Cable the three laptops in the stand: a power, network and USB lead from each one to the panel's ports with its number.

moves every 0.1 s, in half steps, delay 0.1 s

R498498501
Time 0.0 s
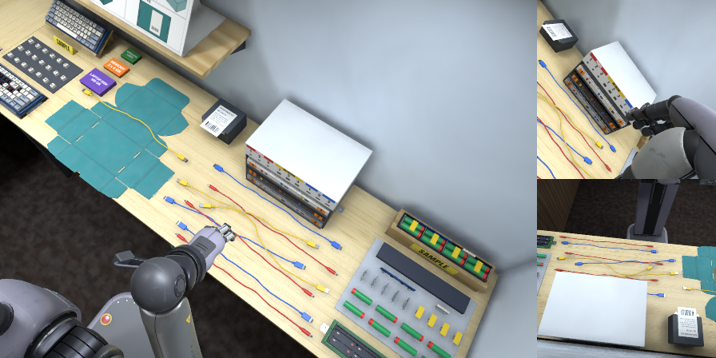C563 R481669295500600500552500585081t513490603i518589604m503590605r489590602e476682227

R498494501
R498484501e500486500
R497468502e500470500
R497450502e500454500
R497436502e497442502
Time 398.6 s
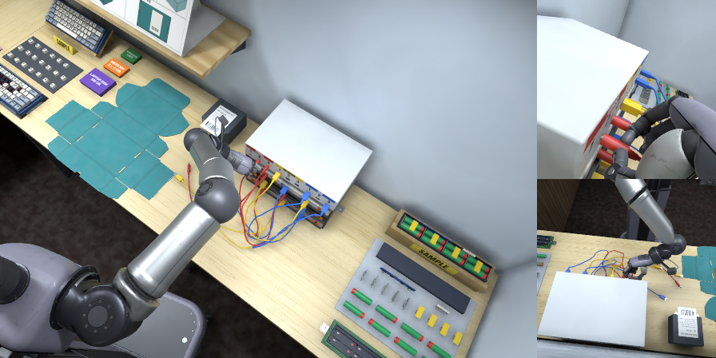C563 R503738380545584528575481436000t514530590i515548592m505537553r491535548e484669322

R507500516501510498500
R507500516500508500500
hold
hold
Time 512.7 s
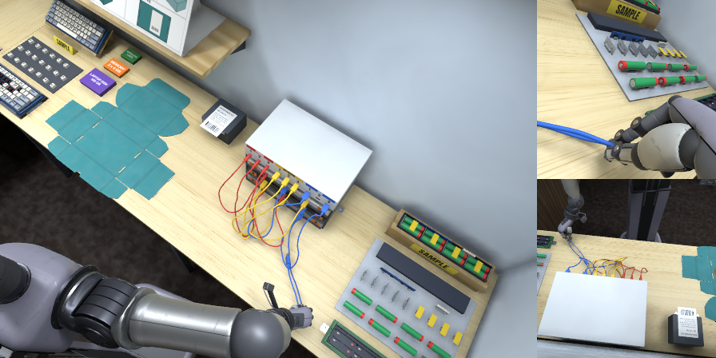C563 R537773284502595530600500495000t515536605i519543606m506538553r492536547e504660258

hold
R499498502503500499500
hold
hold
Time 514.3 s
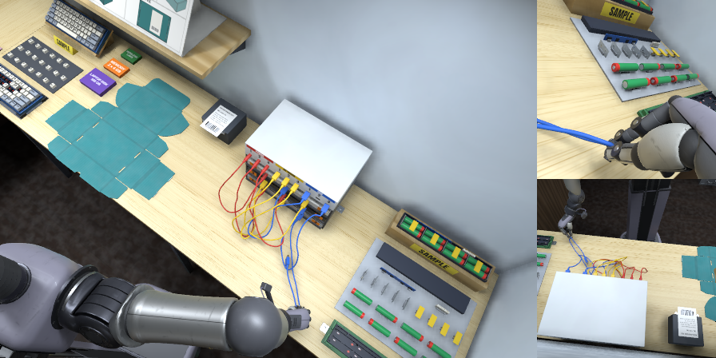C563 R534768283502595531600500492000t515536606i519543606m506538553r492536547e503654262

R493486496495502502500
R492486498493502501500
R490486497493502501500
R490486497493502501500
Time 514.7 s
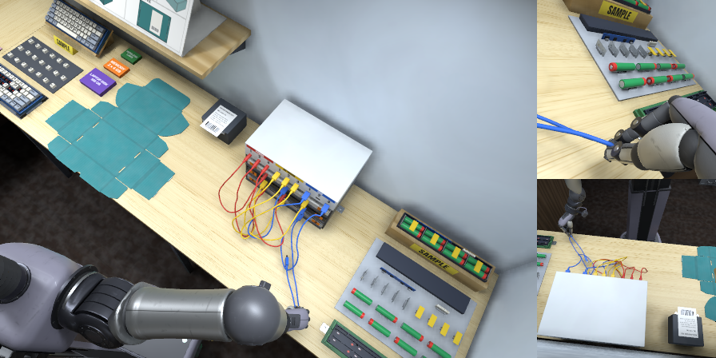C563 R533766282502596528600501491000t515536606i519543606m506538553r492536547e502652266

R492486498496502500500e494486524
R492486498496504500500
R492486498496504500500
R493486496493502501500
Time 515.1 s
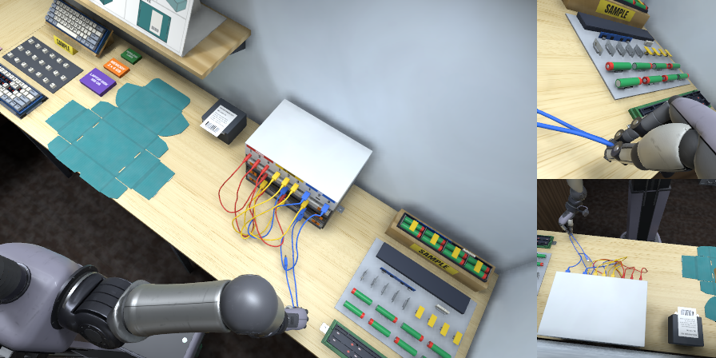C563 R532764281503597525599500489000t515536605i519543606m506538553r492536547e501649270

R491486495493502501500
R491486495493502501500
R490486497495502502500
R492486498495502502500
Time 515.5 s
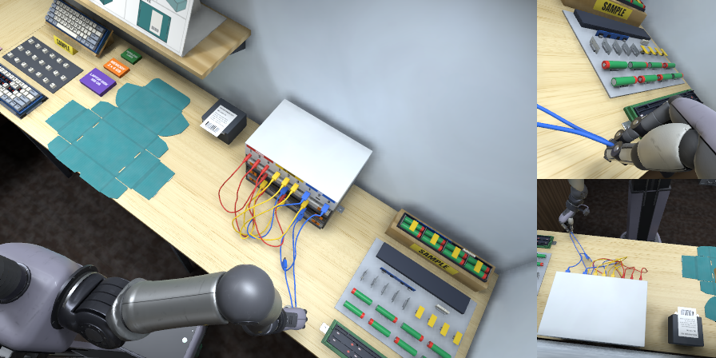C563 R531762281502598522599500488000t515536605i519543606m506538553r492536547e499647273

R490486497495502502500
R491486495494502499500
R491486495494502499500
R491486495493502501500
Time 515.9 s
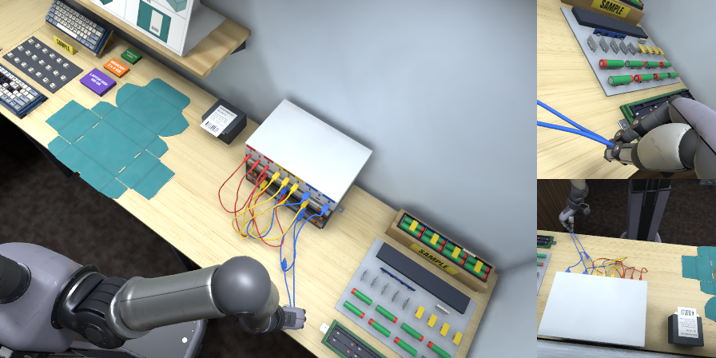C563 R530760280502598518599500487000t515536605i519543606m506538553r492536547e498644275

R491484495493502501500
R491484495495502502500
R500502500500500500500
hold
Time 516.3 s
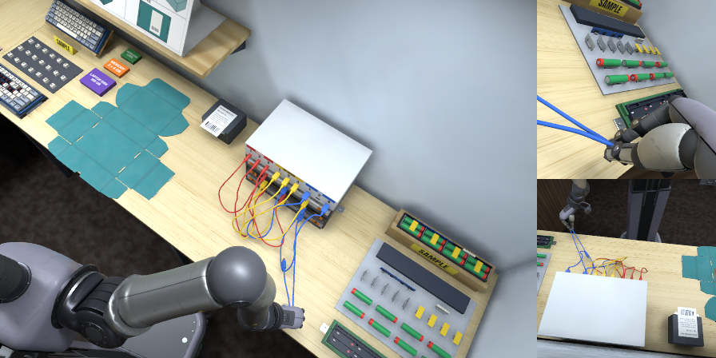C563 R529758280502599515599500486000t515536605i519543606m506538553r492536547e496642278

hold
hold
hold
hold
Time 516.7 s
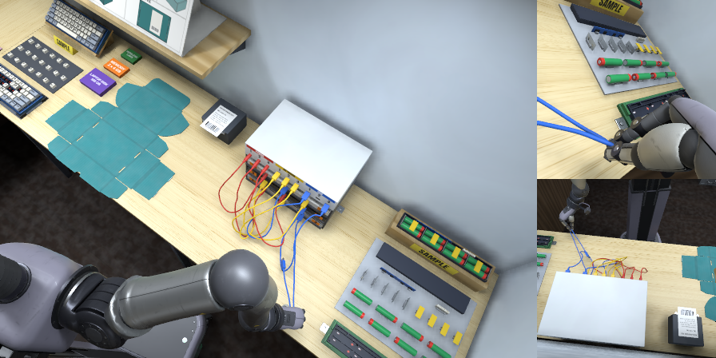C563 R529759280502599516599500486000t515536606i519543606m506538553r492536547e497643278

R503516506496500500500
R508536511
R510550515496498500500
R511556517
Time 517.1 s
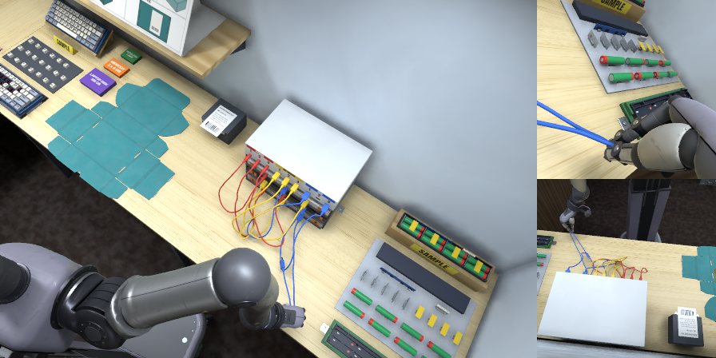C563 R530763281502599514599500486000t515536606i519543606m506538553r492536547e498645279

R513556518498496499500
R511556517
R511554517500496500500
R510550515500496500500t499515495
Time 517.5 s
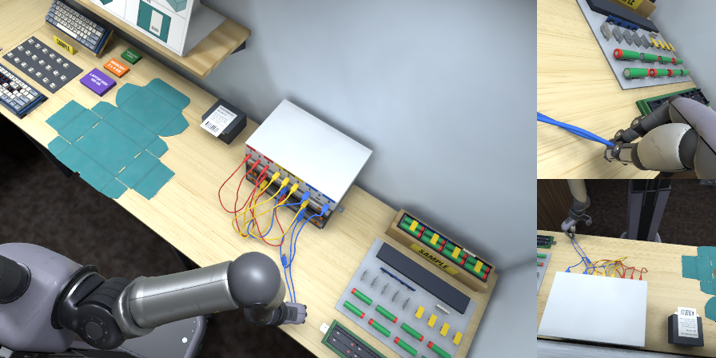C563 R532771283502599513599500488000t515536605i519543606m506538553r492536547e502655280

R508534511t498508497i497491496m500499502r500500501
Rt498495499i496503499m500500505r500498505
Rt498486499i496512500m500498507r500498507
Rt500484499i498515500m500499507r500500506
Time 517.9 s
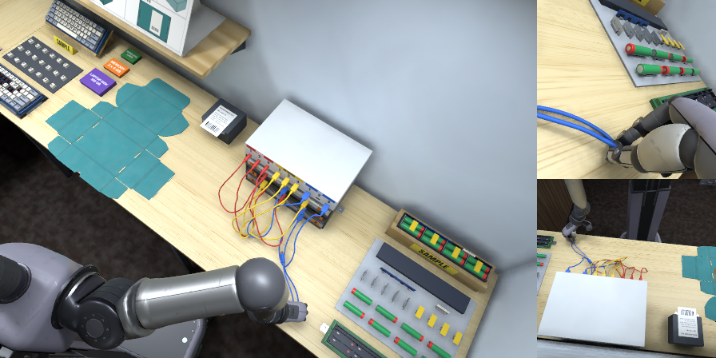C563 R534778285501599513599500490000t513535605i515544605m506537556r492535550e505661280

Rt500487499i498513500m500500505r500500504
Rt500494500i499506500
Ri499501500
R498496499
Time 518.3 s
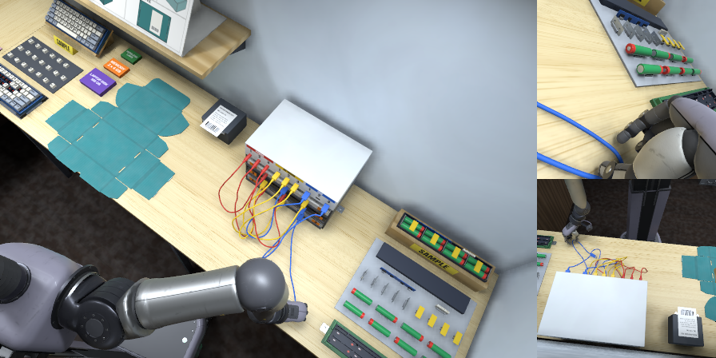C563 R534778285502599513599500490014t513521604i513558605m506537562r492534555e505661280

R497488501
R496478503
R494464511507496499500
R491456520517494498500
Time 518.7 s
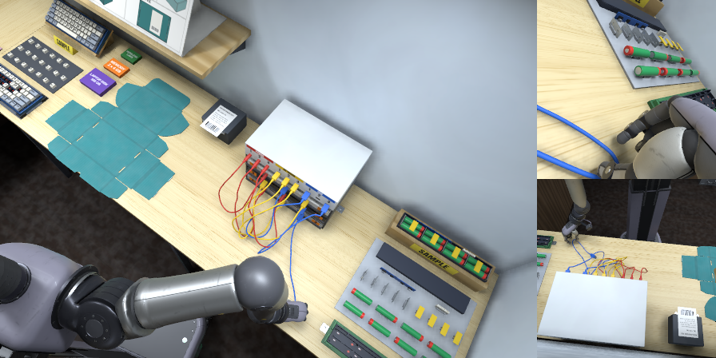C563 R534776285502599513599500490014t513521605i513558606m506537562r492534555e504660280

R487456532526490498500
R484462541530488499500
R482472554534486500500
R481478560535486499500
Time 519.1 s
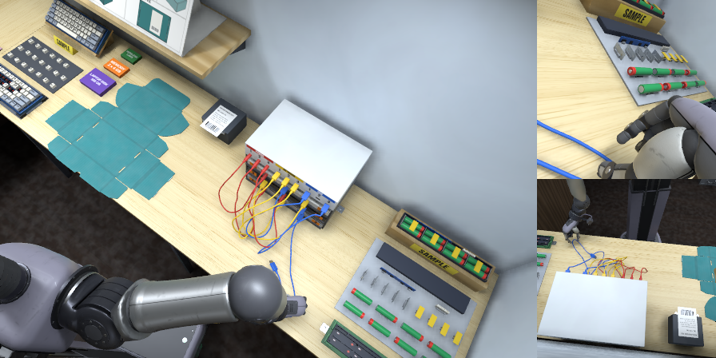C563 R532769291501596527600500496014t513521605i513557606m506537562r492534555e503655275

R482484558532488500500
R484486550528488499500
R489492533
R495494518509496500500
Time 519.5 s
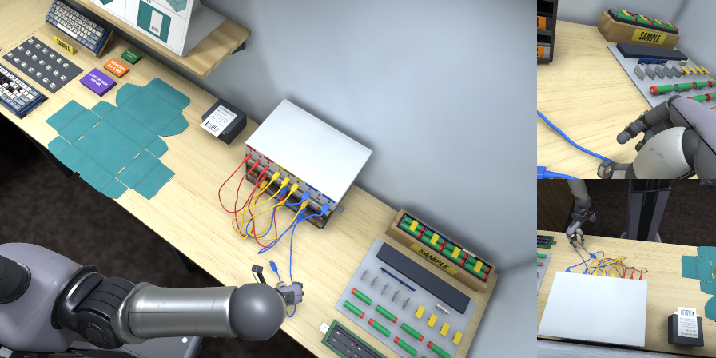C563 R529766301499590544600500503014t513521605i513557606m506537562r492534555e503655268

hold
R499498502
hold
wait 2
R494504503504492500500t500499500i500501500
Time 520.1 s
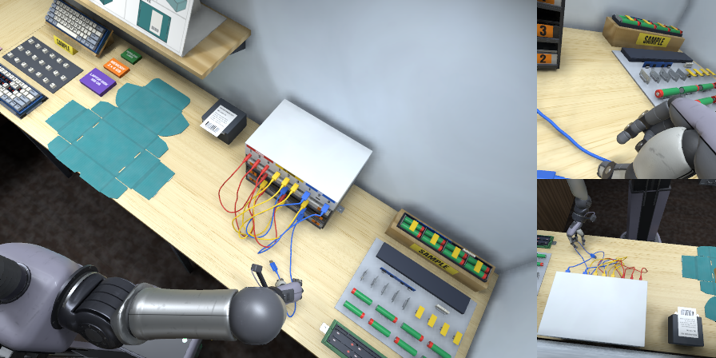C563 R529766302498589546600500504014t513521605i513557606m506537562r492534555e504656267

R490508506511484501500
R484514509516476504500e507526479
R481518510519470506500e508532473
R478520511522464505500e510538478
